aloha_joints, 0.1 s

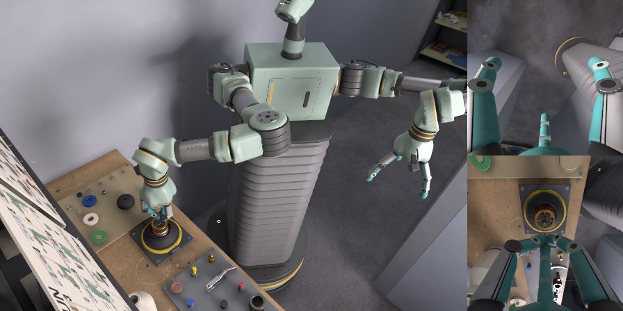R joints 103 -16 102 115 54 92 -41, 390 -422 137, -1 -1 -100, -13 99 -1, 0, tips 0 -8 147, 7 4 148, -5 3 146. L joints 109 51 -86 118 -115 126 -65, 404 240 262, 0 0 -100, 0 -100 0, 142, tips 0 82 147, 71 -41 147, -71 -41 147. Torso joints 386. Base. Camera 974 -329 929, -71 13 -69, 13 99 5
[1.904, 0.897, -1.498, 2.067, -2.000, 2.193, -1.131, 1.00, 0.000, 0.082, 0.147, 0.071, -0.041, 0.147, -0.071, -0.041, 0.147, 1.805, -0.274, 1.775, 2.004, 0.938, 1.598, -0.718, 0.00, 0.000, -0.008, 0.147, 0.007, 0.004, 0.148, -0.005, 0.003, 0.146, 0.386, 0.000, 0.000, 0.000]

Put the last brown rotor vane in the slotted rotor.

[1.903, 0.897, -1.498, 2.066, -2.000, 2.193, -1.132, 1.00, 0.000, 0.082, 0.147, 0.071, -0.041, 0.147, -0.071, -0.041, 0.147, 1.709, -0.329, 1.736, 1.948, 0.916, 1.576, -0.592, 0.00, 0.000, -0.003, 0.144, 0.000, -0.002, 0.143, -0.003, 0.002, 0.145, 0.385, 0.000, 0.000, 0.000]
